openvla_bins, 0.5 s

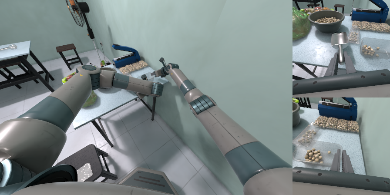R 60 -215 926, -46 -8 89, 82 -42 39, 8. L -85 -60 776, -55 -7 83, 66 -64 38, 21. Camera 602, 0 -67 -74

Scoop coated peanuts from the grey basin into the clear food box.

128 128 128 128 128 128 15 126 144 147 127 118 127 1
